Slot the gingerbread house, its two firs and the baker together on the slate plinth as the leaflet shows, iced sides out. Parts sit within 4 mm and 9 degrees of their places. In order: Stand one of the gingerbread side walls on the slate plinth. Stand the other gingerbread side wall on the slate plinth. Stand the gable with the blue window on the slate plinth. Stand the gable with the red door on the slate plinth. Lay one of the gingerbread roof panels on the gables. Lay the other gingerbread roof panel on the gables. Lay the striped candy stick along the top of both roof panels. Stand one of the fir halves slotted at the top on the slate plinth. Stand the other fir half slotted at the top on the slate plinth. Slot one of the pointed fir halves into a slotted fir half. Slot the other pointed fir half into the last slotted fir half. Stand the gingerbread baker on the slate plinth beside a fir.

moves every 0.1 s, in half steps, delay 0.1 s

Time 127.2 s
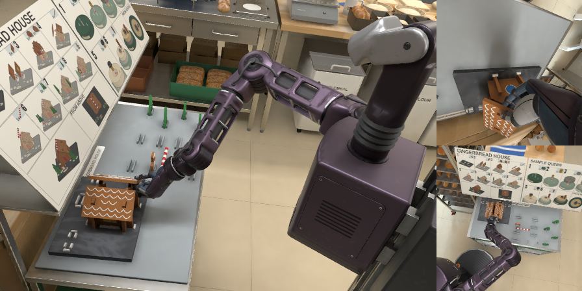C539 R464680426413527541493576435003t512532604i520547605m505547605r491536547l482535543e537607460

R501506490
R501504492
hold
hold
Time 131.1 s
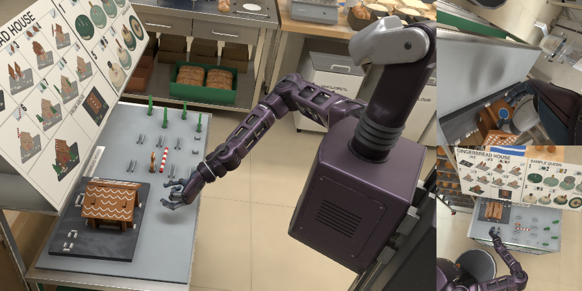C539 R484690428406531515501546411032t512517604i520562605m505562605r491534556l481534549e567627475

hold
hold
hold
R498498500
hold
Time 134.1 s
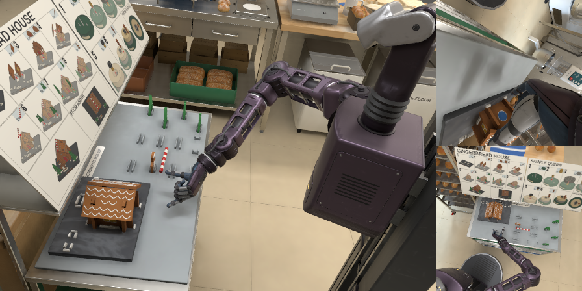C539 R486690434405531496519546413060t512489603i513587605m505537563r491534556l481534549e558627497

B503443555
B503441557
B504438560
B504436562
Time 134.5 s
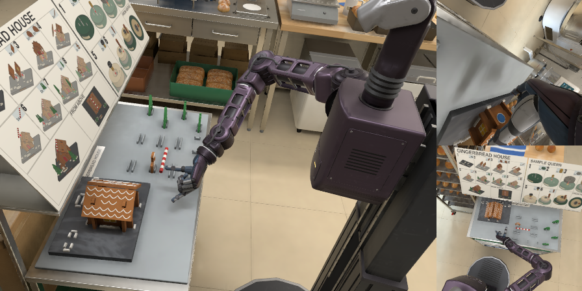C539 R487690439407531480533546417060t512489603i513587605m505537563r491534556l481534549e547627513

B504433564
R500500500 B504433564
B504433563
B504434563
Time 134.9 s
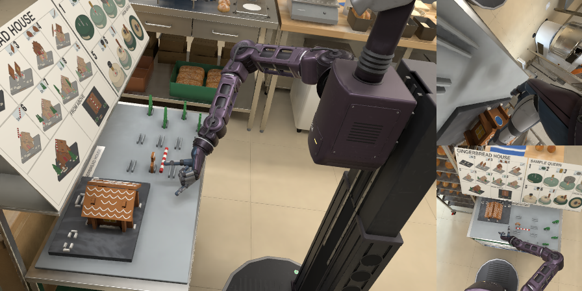C539 R487690445412531463547545425060t512489603i513587605m505537563r491534556l481534549e532627529

B504434564
B504435563
B504438559
B504439558
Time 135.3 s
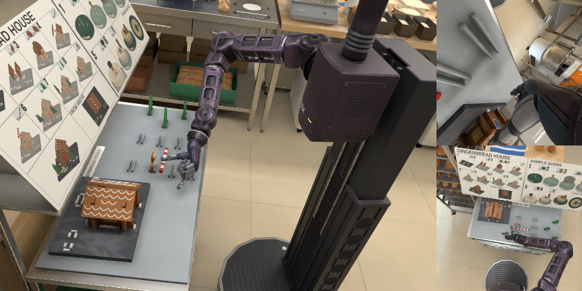C539 R486690449419531450559545433060t512489603i513587605m505537563r491534556l481534549e520627538

B503442555
B503446552
B502450548
B502454544
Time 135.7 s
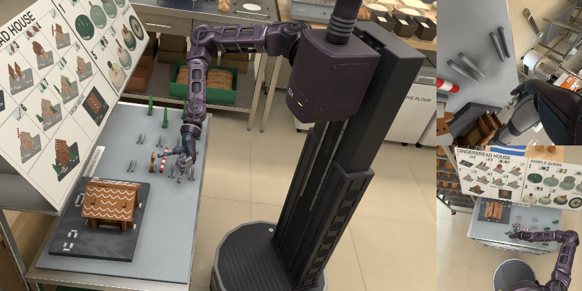C539 R484690454428531437569545443060t512489603i513587605m505537563r491534556l481534549e503627547

B502459540
B502463536
B501469530
B500473525
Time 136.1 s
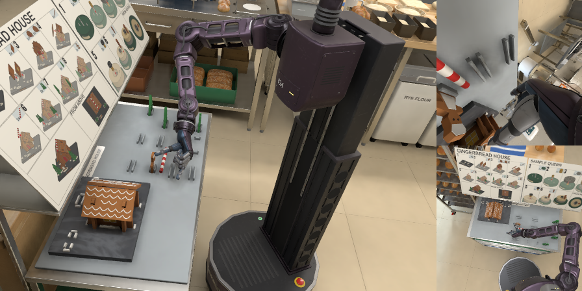C539 R482690457436531429575545452060t512489603i513587605m505537563r491534556l481534549e487627552

B500479519
B500485514
B500492508
hold
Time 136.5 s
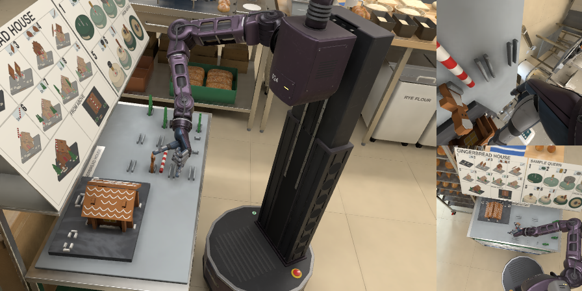C539 R481690458440531426577545456060t512489603i513587605m505537563r491534556l481534549e483627554

hold
hold
hold
Rt500502501i499498501l501499501
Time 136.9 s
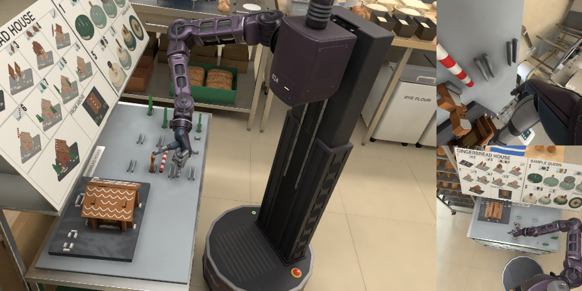C539 R481690458440531426577546456060t512489603i513587605m505537563r491534556l481534549e482627554

Rt500509500i499491497
Rt500511497i500488493
Rt500512494i500488488
Ri501490488
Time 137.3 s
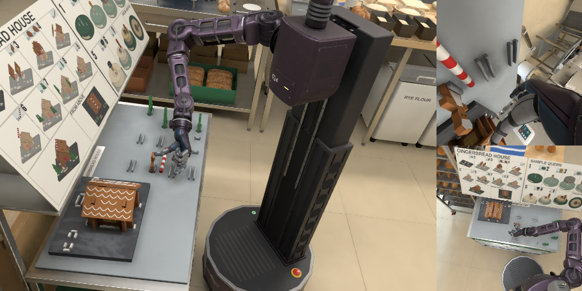C539 R481690458440531426577545456042t512501602i513574598m505537563r491534556l482533550e482627554

Ri501490493
Ri501491497
Rt499495491
Rt499500488
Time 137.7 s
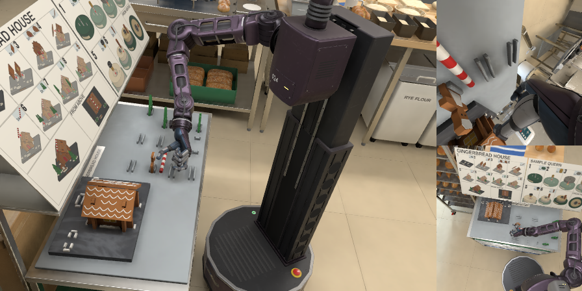C539 R481690458440531426577545456031t513507602i514563591m505537563r491534556l482533550e482627554

Rt500509491
Rt501510494
Rt500502500i500499500
Rt500500501i501495499m500500498r500500499l500500499
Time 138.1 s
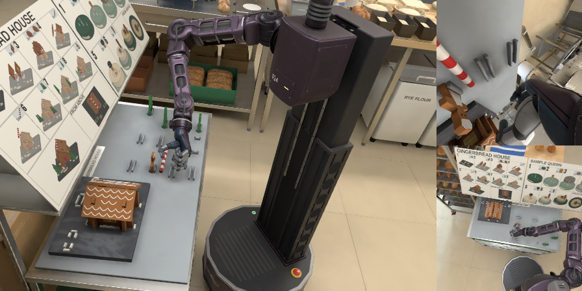C539 R481690458440531426577545456023t513514591i514562591m505537563r491534556l482533550e482627554

Rt500502499i500500501m500500499r500501500l501500500
Rt500504497i500498499r500500499l500500499
R500502514499494492500t500502498i499503501m500500501r500500501l500500501
R498508536500486480500t501502499i500502500
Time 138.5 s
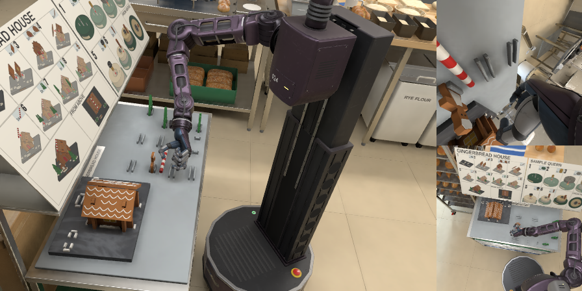C539 R481690459441531426578544456020t513516590i514560591m505537562r492534555l482533549e483627555

R494512554501482470500
R496514560506480466500t500501500
R494514556510480467500r500500499
R490516551514480467500
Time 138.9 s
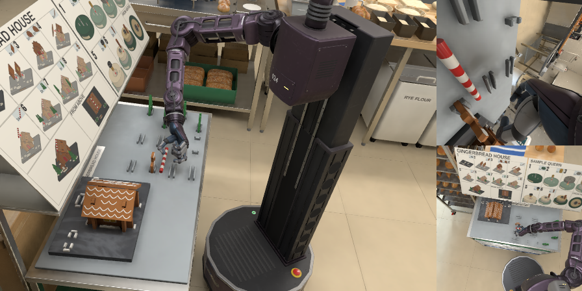C539 R480693470458544420591528468020t514517590i514562591m505537562r492534556l482533550e485626563

R487518547517482470500
R487518545521482472500
R488518539525484475500
R488518535529484477500
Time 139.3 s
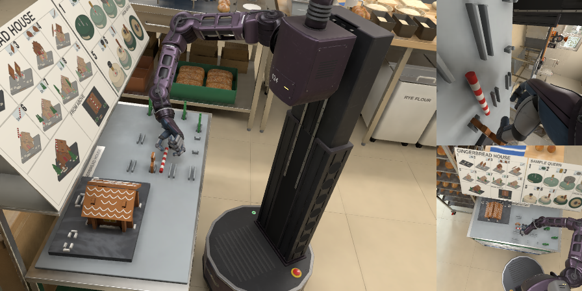C539 R478697479478560423597513482020t514517590i514562591m505537562r492534555l482533550e483622561

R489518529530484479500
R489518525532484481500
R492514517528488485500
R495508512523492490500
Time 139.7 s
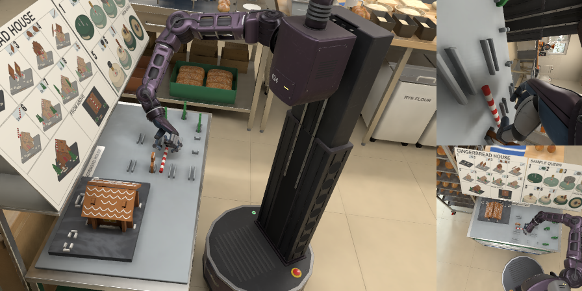C539 R477701484492574434600503492020t514517590i514562591m505537562r492534555l482533550e481620555

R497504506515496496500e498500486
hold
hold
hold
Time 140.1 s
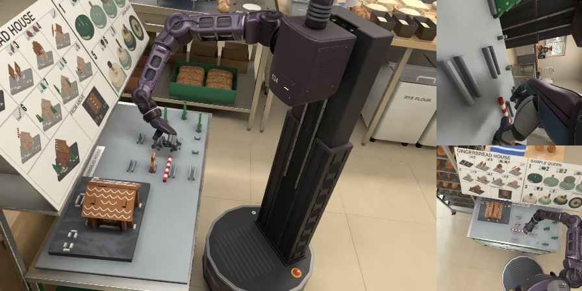C539 R476702485497580440600500495020t514517590i514562591m505537562r492534555l482533550e480620551

R518490482500498500500t500502500i500498500
R530486467l500500499
R527500459t500505499i500496499m500500498r500500498l500500498
R512522463t500501500i500499500m500499500r500501500l501500500
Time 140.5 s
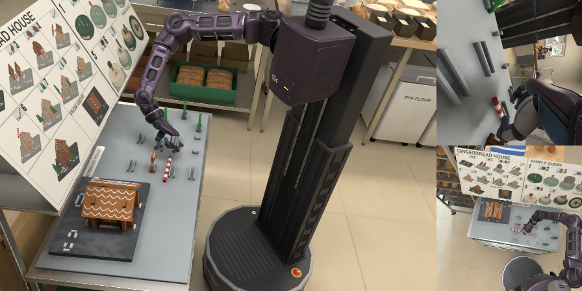C539 R480700481497580440600500496016t514519590i514560591m505537562r492534555l482533550e480619549

R503536468t500503499i500497499m500500499r500500499l500500499
R501538472t500498500i500499500m500500501r500500501l500500501
R501532476t500502499i500497499m500500499r500500499l500500499
R502522482t500499500i500500501m500500501r500500501l500500501
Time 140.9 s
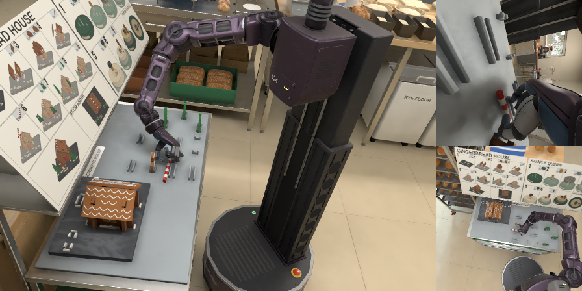C539 R480707475498580440600500496014t514520590i514558591m505536562r492534555l482533549e480624543

R499516488t500502500i500498501m500500499r500500499l500500499
Rt501502500i500498501m500500497r500500498l501500498
Ri500498501m500500497
Rm500500497r500500498
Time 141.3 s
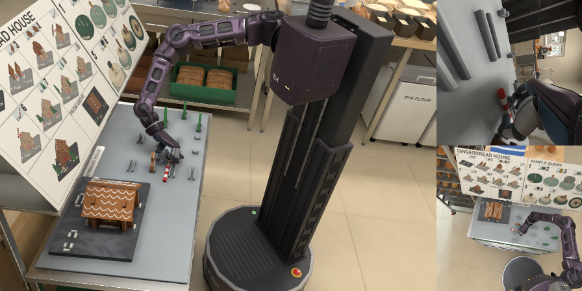C539 R480707475499580440600499496011t514522590i515556588m505536559r492534553l482533548e480626541

Rt500501500m500500497r500500498l500500498
Rr500500498
Rm500500497r500500498l500500498
Rr500501498l500501498
Rm500501498
hold
Rr500501499l500501499
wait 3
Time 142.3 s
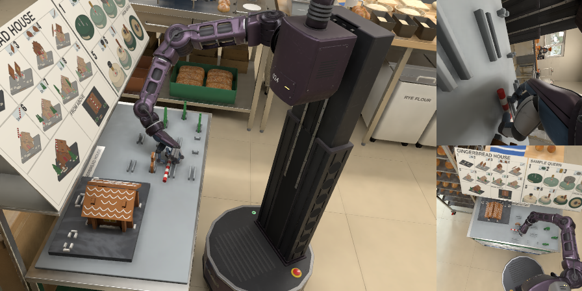C539 R480707475499580440600499497010t514523590i515556588m505537554r492535549l482535544e480626541

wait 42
R495512489
hold
hold
hold
hold
hold
hold
hold
hold
R495510489
R495508489
hold
hold
hold
hold
hold
hold
hold
hold
hold
R497506490
R497498490
R497490492
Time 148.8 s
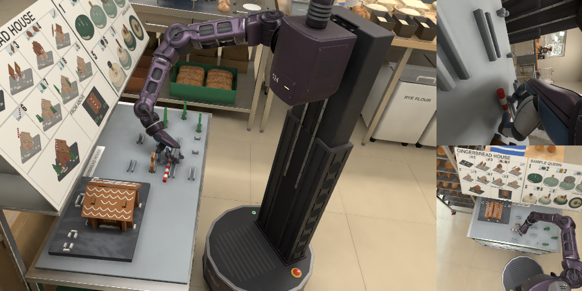C539 R480707474498580440600499496010t514523590i515556589m505537554r492535549l482535544e480626541

R496484496t500502500i500497501
R498478500i500496500
R502482502t500503500
Ri500497500
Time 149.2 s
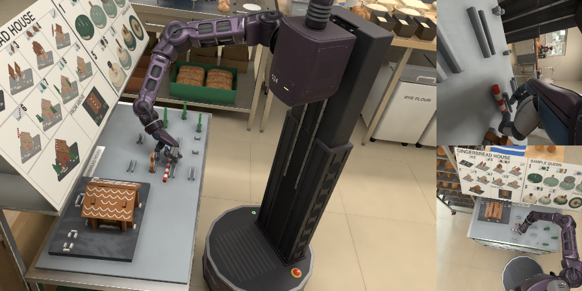C539 R480703474497580440600500496007t514525590i515553590m505537554r492535549l482535544e480623542

Rt500503501i500497502m500499508r500499507l500498506
hold
Rt500503501i500496501
Rt500503500i501495500
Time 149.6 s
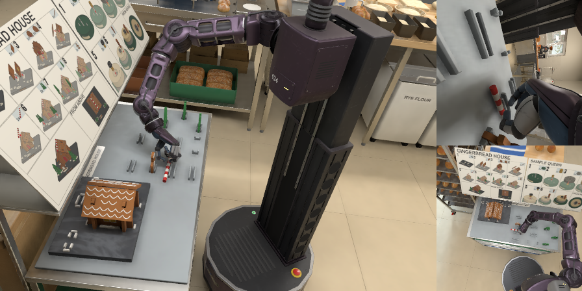C539 R480703474497580440600500496003t514528591i515550592m505536561r492534555l482533549e480623542

Rt500503500i501494500
Rt500504500i501495500
Rt500492500i499510500
Rt499486500i497517499
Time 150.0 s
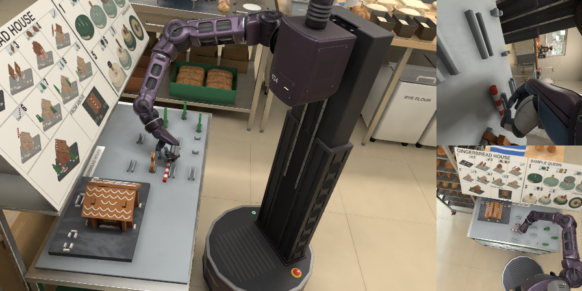C539 R480703474497580440600500496000t514531591i516544592m505536562r492534556l482533550e480623543

Ri498516499
hold
hold
R502500498
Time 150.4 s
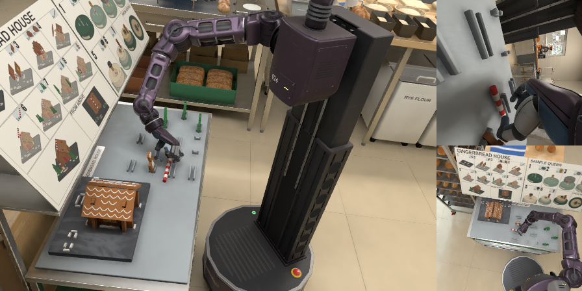C539 R480703474497580440600500496018t514518591i514561591m505536562r492534556l482533550e480623543

R502498500t500498500
R501490506502500502500
R506484519504502502500
R518484536512504503500
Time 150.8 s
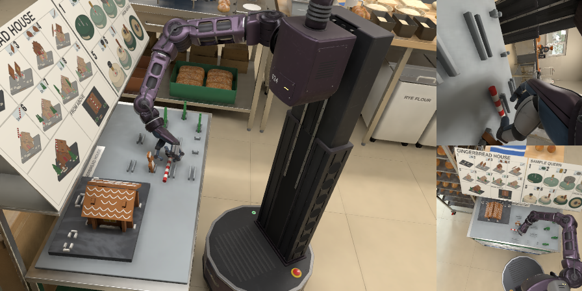C539 R480702475496580441600501495020t513517591i514562591m505536562r492534556l482533550e479621544

R526490543518504502500e500474536
R512498538518502498500
R495502524513500495500
hold
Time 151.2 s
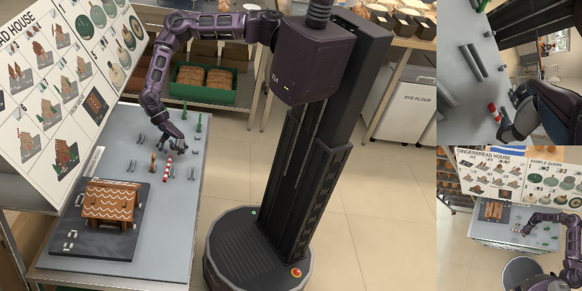C539 R482701483496586449600501494020t513516591i514562591m505536562r492534556l482533550e479618549

R496502502
R500500500t500501500
hold
hold
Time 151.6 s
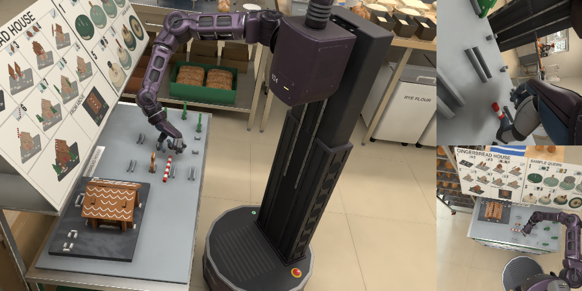C539 R481701483496586450600500494019t514517591i514562591m505536562r492534556l482533550e479618548

hold
R503508494502498500500t501502500
R503518488502496500500t500503499i500497499m500500499r500500499
R502528482t500504500i500496500m500500501r500499500
R502532478t500501500i500498500m500500499
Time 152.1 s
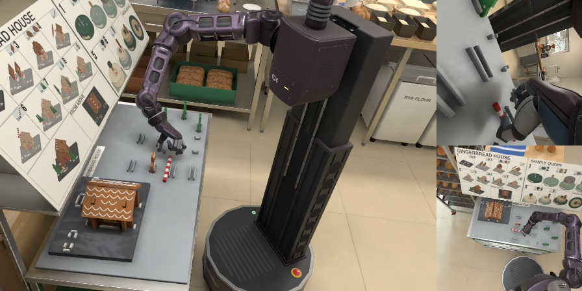C539 R481704482497587450600500495017t514519590i514560591m505536562r492534555l482533550e479620545

R502528482500500500500t500502501i500498501m500500501
R501520486t500500499i500498500m500500499
Rt500501500i500499500m500500501r500501500
R502504496t500501499i500497499m500500499r500501499
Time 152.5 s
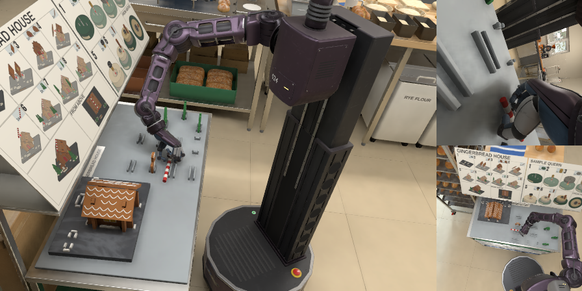C539 R481708479498587451600500496013t514521591i514558592m505536562r492533556l482533550e480624542

Rt501503499i501496499m500500498r500500498l501500498
Rm500500497r500500497
Rt501503499i501496499m500500497
Rt500503500i500497500m500500497r500500498l501500498
